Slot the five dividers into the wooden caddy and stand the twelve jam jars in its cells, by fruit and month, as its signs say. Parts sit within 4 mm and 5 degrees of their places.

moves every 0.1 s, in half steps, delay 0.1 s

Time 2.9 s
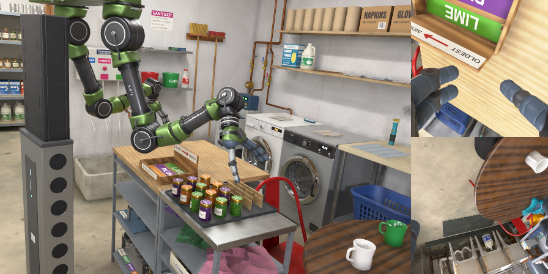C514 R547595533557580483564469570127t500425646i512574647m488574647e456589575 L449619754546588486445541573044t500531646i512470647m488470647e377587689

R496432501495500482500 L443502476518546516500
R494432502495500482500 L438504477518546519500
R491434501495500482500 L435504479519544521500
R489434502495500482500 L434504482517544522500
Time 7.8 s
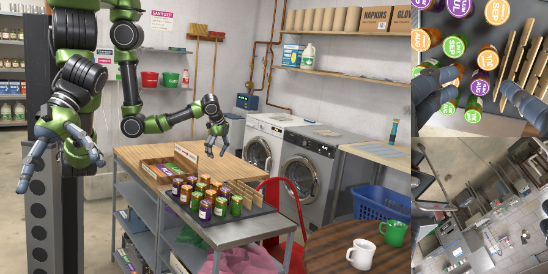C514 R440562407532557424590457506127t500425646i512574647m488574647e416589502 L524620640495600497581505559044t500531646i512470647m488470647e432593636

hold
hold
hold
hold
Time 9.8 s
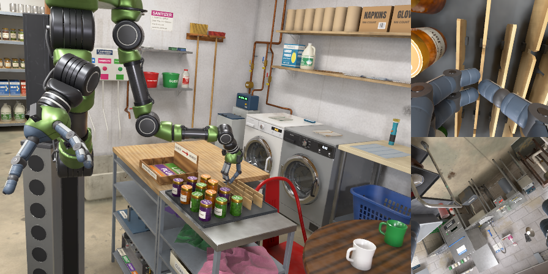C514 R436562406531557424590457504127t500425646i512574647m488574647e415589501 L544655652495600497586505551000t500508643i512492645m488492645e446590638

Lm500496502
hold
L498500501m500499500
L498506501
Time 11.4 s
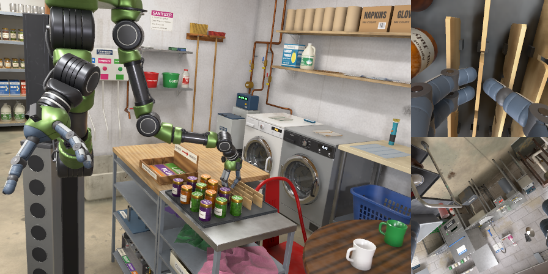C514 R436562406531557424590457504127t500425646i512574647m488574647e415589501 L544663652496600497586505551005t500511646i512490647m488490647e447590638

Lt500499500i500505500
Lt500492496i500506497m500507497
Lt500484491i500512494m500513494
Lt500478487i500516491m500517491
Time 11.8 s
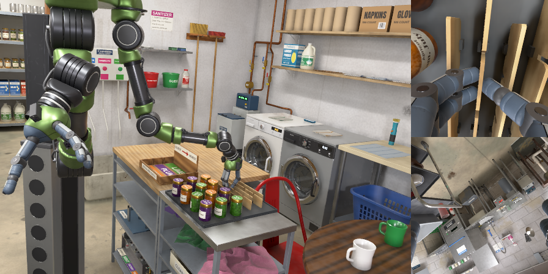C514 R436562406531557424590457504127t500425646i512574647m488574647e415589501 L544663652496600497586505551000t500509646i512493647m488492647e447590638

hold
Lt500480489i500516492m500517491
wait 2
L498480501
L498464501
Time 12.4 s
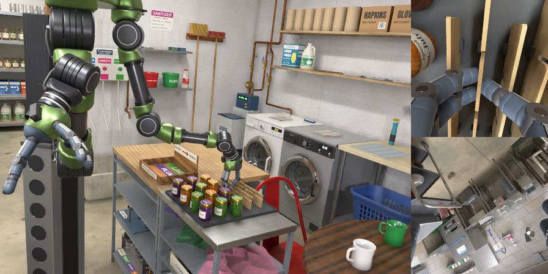C514 R436562406531557424590457504127t500425646i512574647m488574647e415589501 L544663652496600497586505551000t500508644i512493646m488493646e447590638

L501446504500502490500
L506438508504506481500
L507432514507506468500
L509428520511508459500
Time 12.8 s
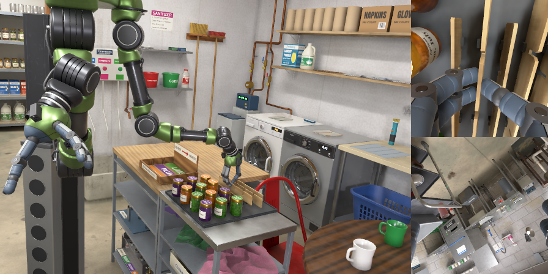C514 R436562406531557424590457504127t500425646i512574647m488574647e415589501 L545656652500600498586501550000t500508644i512493646m488493646e444591638

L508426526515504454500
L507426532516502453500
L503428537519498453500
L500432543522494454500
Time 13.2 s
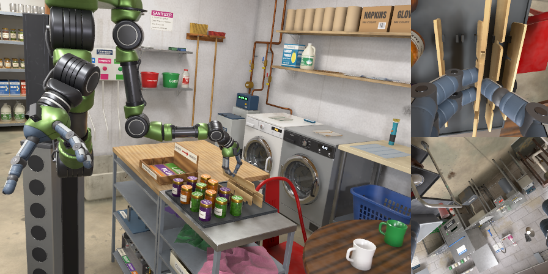C514 R436562406531557424590457504127t500425646i512574647m488574647e415589501 L547644656522597505586478547000t500508644i512493646m488493646e433593637

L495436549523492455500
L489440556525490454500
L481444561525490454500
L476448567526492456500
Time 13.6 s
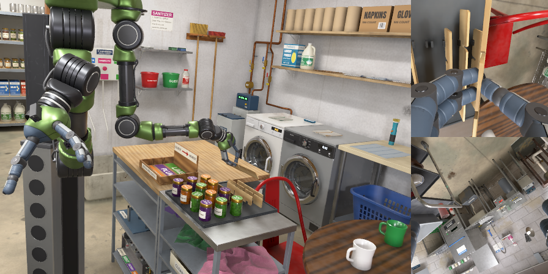C514 R436562406531557424590457504127t500425646i512574647m488574647e415589501 L547634664545587518575452546000t500508644i512493646m488493646e423593636

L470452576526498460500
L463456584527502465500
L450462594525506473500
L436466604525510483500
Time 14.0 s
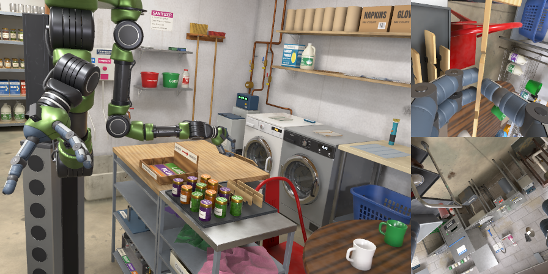C514 R436562406531557424590457504127t500425646i512574647m488574647e415589501 L544625676563571531560430539000t500508644i512493646m488493646e414593634

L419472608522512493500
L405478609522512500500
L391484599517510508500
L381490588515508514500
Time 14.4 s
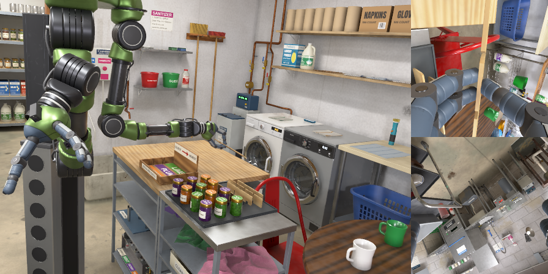C514 R436562406531557424590457504127t500425646i512574647m488574647e415589501 L532621692570562535557422526000t500508644i512493646m488493646e408592628

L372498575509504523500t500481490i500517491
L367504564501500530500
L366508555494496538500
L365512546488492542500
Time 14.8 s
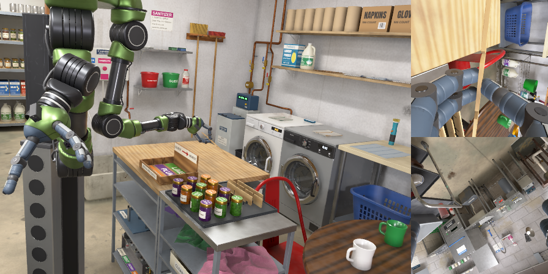C514 R436562406531557424590457504127t500425646i512574647m488574647e415589501 L513619705565567536565427519000t500508644i512493646m488493646e407590619

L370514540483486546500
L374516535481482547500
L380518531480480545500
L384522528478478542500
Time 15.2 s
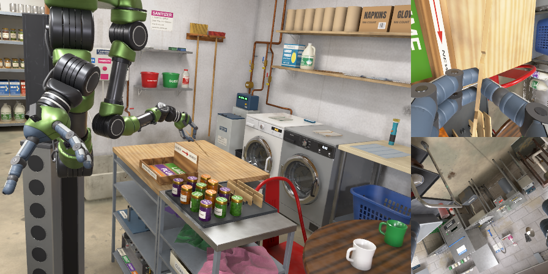C514 R436562406531557424590457504127t500425646i512574647m488574647e415589501 L492622711545583534579445528000t500508644i512493646m488493646e410590613

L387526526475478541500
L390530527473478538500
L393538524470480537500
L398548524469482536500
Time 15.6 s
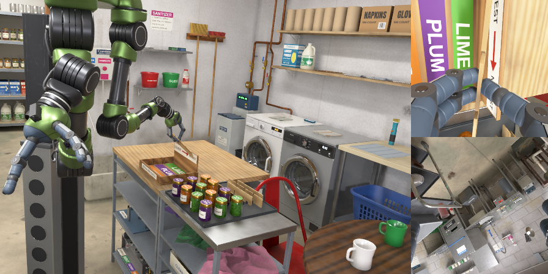C514 R436562406531557424590457504127t500425646i512574647m488574647e415589501 L473626715522594526585469543000t500508644i512493646m488493646e414590614

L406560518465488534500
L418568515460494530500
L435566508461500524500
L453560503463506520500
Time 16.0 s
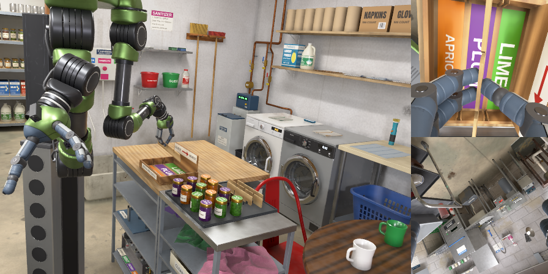C514 R436562406531557424590457504127t500425646i512574647m488574647e415589501 L457635717502600508584494554000t500508644i512493646m488493646e419592621

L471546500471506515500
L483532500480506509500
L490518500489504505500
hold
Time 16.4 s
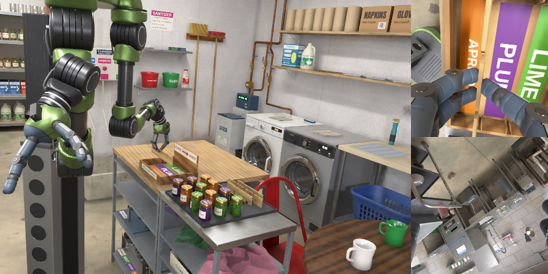C514 R436562406531557424590457504127t500425646i512574647m488574647e415589501 L451644717493599490585511551000t500508644i512493646m488493646e421593630

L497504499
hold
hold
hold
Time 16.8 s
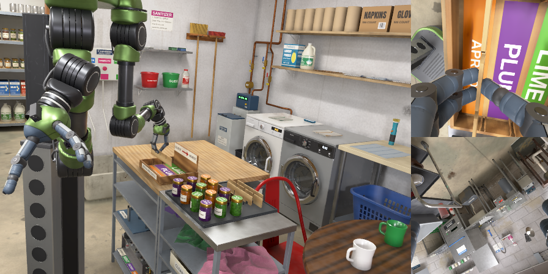C514 R436562406531557424590457504127t500425646i512574647m488574647e415589501 L450645717492599488586513550000t500508644i512493646m488493646e422593631

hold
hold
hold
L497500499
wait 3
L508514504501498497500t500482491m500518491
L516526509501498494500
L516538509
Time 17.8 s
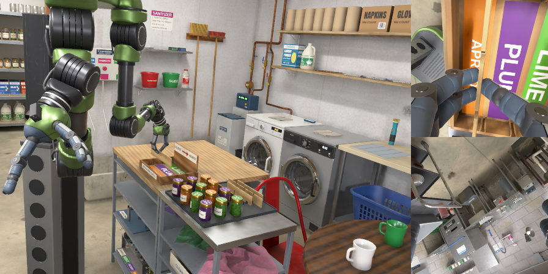C514 R436562406531557424590457504127t500425646i512574647m488574647e415589501 L450645717492599489586513550000t500508644i512493646m488493646e422593631

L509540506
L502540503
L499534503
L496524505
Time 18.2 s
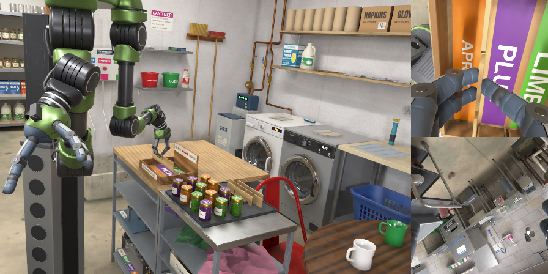C514 R436562406531557424590457504127t500425646i512574647m488574647e415589501 L452651718494599489586511551000t500508645i512493646m488493646e422593632

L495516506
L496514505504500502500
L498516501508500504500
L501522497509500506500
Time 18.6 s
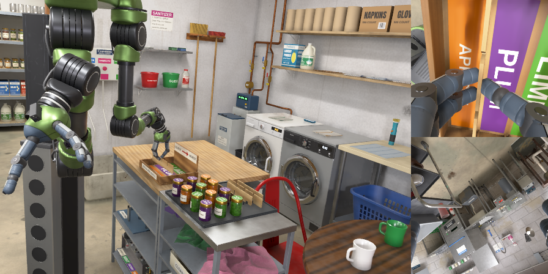C514 R436562406531557424590457504127t500425646i512574647m488574647e415589501 L452655719494599489586511551000t500508645i512493646m488493646e422593632

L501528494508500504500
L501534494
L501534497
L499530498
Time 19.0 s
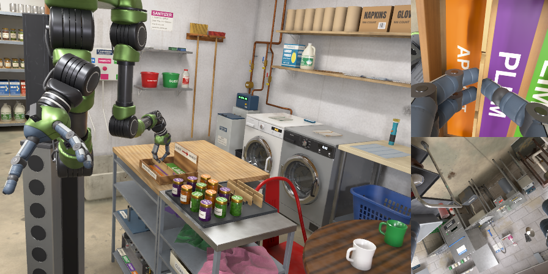C514 R436562406531557424590457504127t500425646i512574647m488574647e415589501 L452659718491599493585511551000t500508645i512493646m488493646e421593630

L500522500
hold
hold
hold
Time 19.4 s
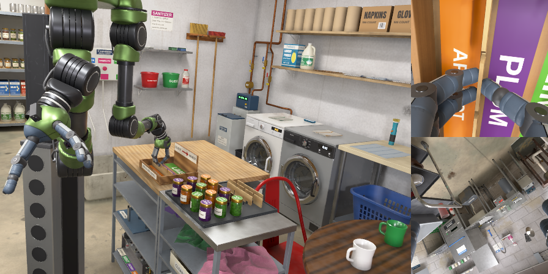C514 R436562406531557424590457504127t500425646i512574647m488574647e415589501 L453663718491599494585511551000t500508645i512493646m488493646e421593630

hold
Lt500486494i500513494m500514494
L500502500t500495498i500505498m500505498
Lt500501500i500499500m500499500
Lt500502500i500498500m500498500
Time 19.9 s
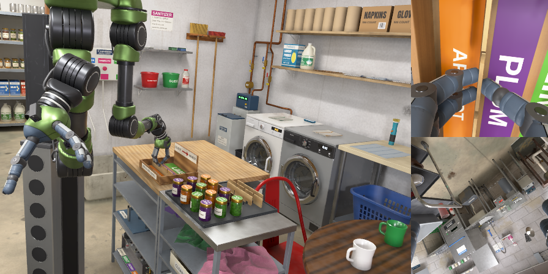C514 R436562406531557424590457504127t500425646i512574647m488574647e415589501 L453663718491599494585511551000t500508645i512493646m488493647e421593630

Lt500503500i500497500m500497500
Lt500504500i500496500m500496500
hold
Li500497500m500496500
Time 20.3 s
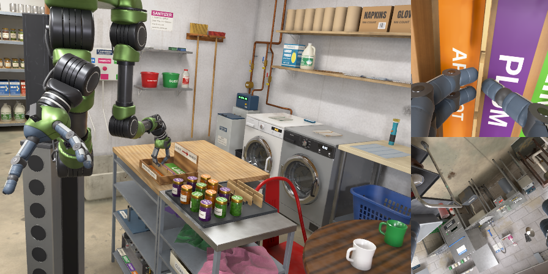C514 R436562406531557424590457504127t500425646i512574647m488574647e415589501 L453663718491599494585511551005t500512645i512490646m488489647e421593630

Lt500502500i500498500
hold
Li500499500
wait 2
L498482501
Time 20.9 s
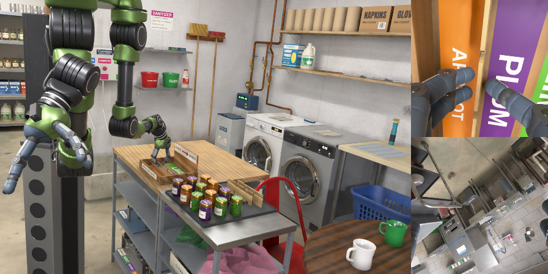C514 R436562406531557424590457504127t500425646i512574647m488574647e415589501 L453663718491599494585511551012t500515645i512486646m488486647e421593630

L498464501t500501500m500501499
L500440500506498498500t500497499i500502499m500504499
L504426499513496494500t500498500i500501500m500502500
L517416496524492489500t500496499i500503499m500503499
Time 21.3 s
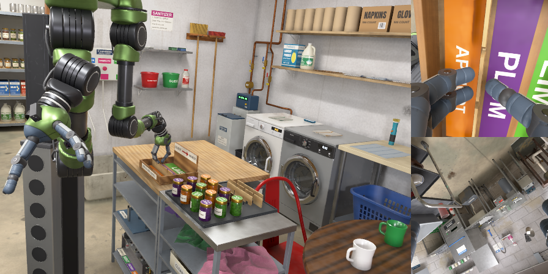C514 R436562406531557424590457504127t500425646i512574647m488574647e415589501 L453657718492600495585510552010t500514645i512487646m488487646e421593629

L532416493534492482500t500492497i500507498m500507498
L551418487539496476500t500499500i500501500m500502500
L567424481539502471500t500503501i500498501m500498501
L580434475535510466500
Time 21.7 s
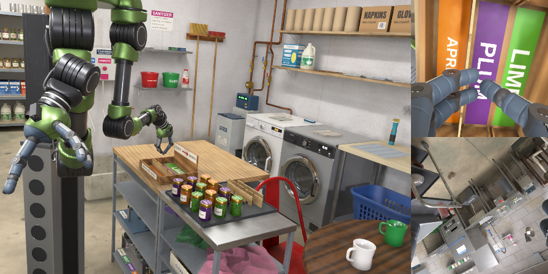C514 R436562406531557424590457504127t500425646i512574647m488574647e415589501 L459644717501599513583492555001t500510643i512491645m488491645e418592620

L587446472531514464500i500498501
L593458470527518462500t500501501
L598468470526520460500
L601474467525520459500
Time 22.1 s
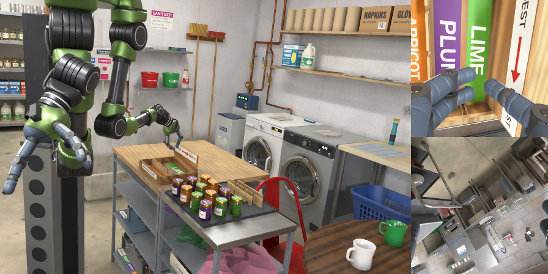C514 R436562406531557424590457504127t500425646i512574647m488574647e415589501 L474635713521593529583467545009t500514645i512488646m488488646e412590611

L606478467522518458500
L612482462520516455500
L619486458518514456500
L624490452513510459500
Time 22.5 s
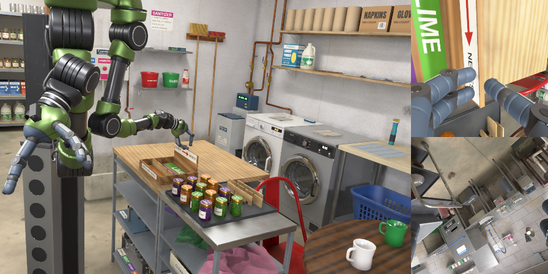C514 R436562406531557424590457504127t500425646i512574647m488574647e415589501 L492631707545581537577444530009t500514646i512488647m488488646e407588610

L627494448508506466500
L629498441501502473500
L627500435495500479500
L625502427490496485500
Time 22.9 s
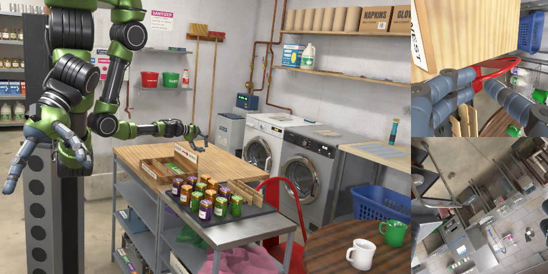C514 R436562406531557424590457504127t500425646i512574647m488574647e415589501 L513630699560569539566429525009t500514646i512488647m488488646e402589617

L621502422486494490500
L611506422483492497500
L598510424482492505500
L587514426480492514500
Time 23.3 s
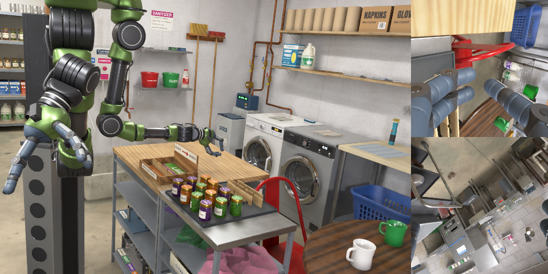C514 R436562406531557424590457504127t500425646i512574647m488574647e415589501 L532630687562569537561428532009t500514646i512488647m488488646e406592629

L582520425475496524500
L577524428471500532500
L569528431468506539500
L561532437469510540500
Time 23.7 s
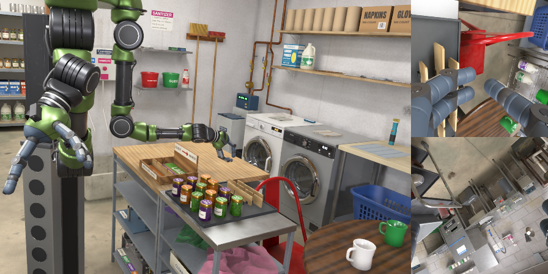C514 R436562406531557424590457504127t500425646i512574647m488574647e415589501 L546634675552580529568441543009t500514646i512488647m488488646e418593635

L554536444470512542500
L548542450470512542500
L541548457473510542500
L533554463475506546500
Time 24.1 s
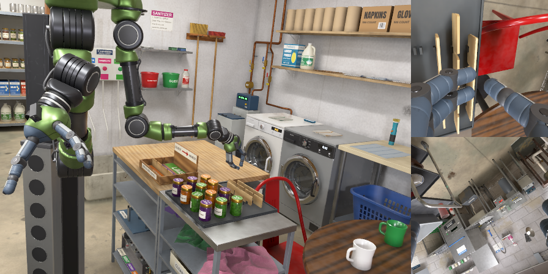C514 R436562406531557424590457504127t500425646i512574647m488574647e415589501 L554641666533594512582465546009t500514646i512488647m488488646e434593638

L525560469478500546500
L516558477483496546500
L507550486488494540500
L502538492491494530500
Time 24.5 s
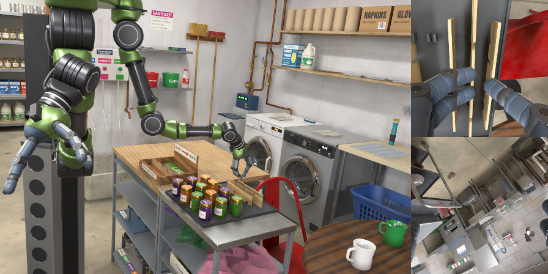C514 R436562406531557424590457504127t500425646i512574647m488574647e415589501 L558651661508600501587492548009t500514646i512488647m488488646e451589640

L498526497493494522500
L497516499496496515500
hold
hold
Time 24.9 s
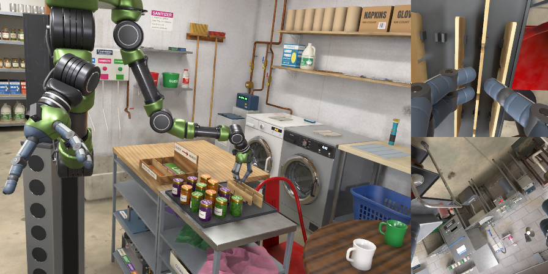C514 R436562406531557424590457504127t500425646i512574647m488574647e415589501 L558655660496600497586505551009t500514646i512488647m488488646e460586641

L498500501500500500500
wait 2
L498512501
L497524502
L497534502
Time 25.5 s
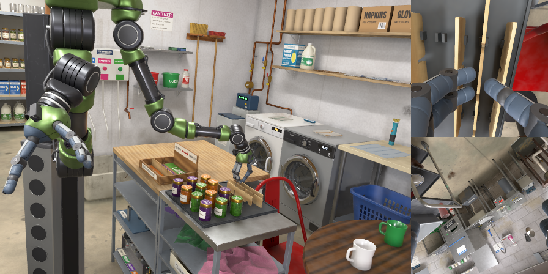C514 R436562406531557424590457504127t500425646i512574647m488574647e415589501 L558656660495600497586506551009t500514646i512488647m488488646e461585641

L497536502
L498530501
L498522501
hold
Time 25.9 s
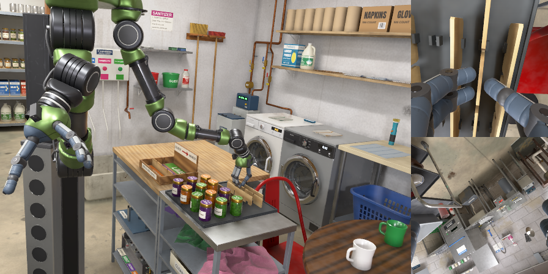C514 R436562406531557424590457504127t500425646i512574647m488574647e415589501 L558661660495600497586506551009t500514646i512488647m488488646e462585641

hold
hold
Lt500496500i500504500m500504500
L497500499t500495500i500505500m500505500
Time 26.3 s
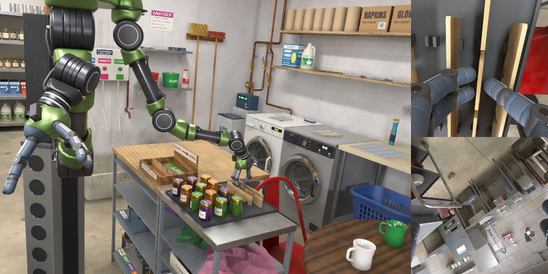C514 R436562406531557424590457504127t500425646i512574647m488574647e415589501 L558663660495600497586506551009t500514646i512488647m488488646e462585641

Lt500495500i500505500
Lt500495500i500505500m500505500
Lt500496498i500503499m500503499
Lt500488494i500509496m500509496
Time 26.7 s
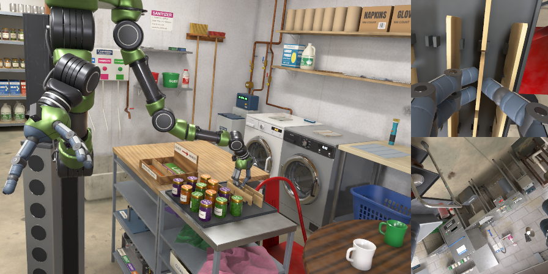C514 R436562406531557424590457504127t500425646i512574647m488574647e415589501 L558663660495600497586505551001t500510646i512491647m488491647e462585641

L498500501t500481489i500515492m500515492
Lt500479488i500516491m500517491
Li500517492
hold
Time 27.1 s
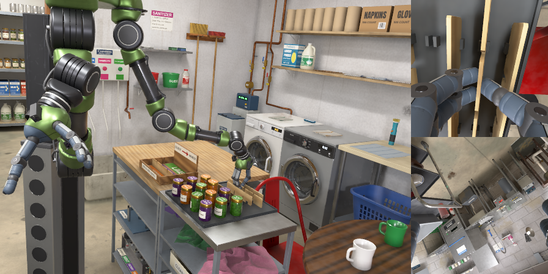C514 R436562406531557424590457504127t500425646i512574647m488574647e415589501 L558663660495600497586506551000t500508645i512493646m488493646e462585641

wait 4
L498496501
hold
hold
hold
L498482501
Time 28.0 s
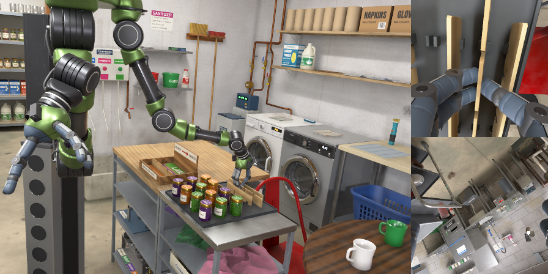C514 R436562406531557424590457504127t500425646i512574647m488574647e415589501 L558663660495600497586506551000t500508645i512493646m488493646e462585641

L498460501
L498428501
L498404501
L497380499
